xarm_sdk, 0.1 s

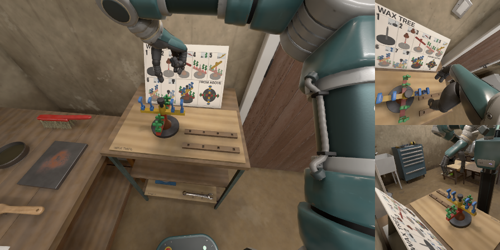R 552 16 1150, -1 0 -100, 71 -70 -1, 55, tips 15 12 124, 24 82 125, 6 82 125, -10 41 66, -22 39 60. Camera 132 -8 1376, 66 -5 -75, -8 -100 0
arm.set_servo_cartesian([552.1, 16.0, 1150.2, -179.6, 0.1, 45.2])
arm.set_gripper_position(489)
arm.move_thumb(15.1, 11.6, 123.8)
arm.move_index(23.7, 82.0, 125.1)
arm.move_middle(5.9, 81.6, 124.9)
arm.move_ring(-9.9, 40.6, 66.4)
arm.move_little(-21.7, 38.6, 60.0)

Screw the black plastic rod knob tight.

arm.set_servo_cartesian([551.9, 15.5, 1151.4, -179.7, 0.2, 45.2])
arm.move_thumb(15.2, 11.5, 123.9)
arm.move_index(23.7, 82.2, 125.1)
arm.move_middle(5.8, 81.7, 124.8)
arm.move_ring(-9.9, 40.7, 66.4)
arm.move_little(-21.5, 38.6, 60.0)
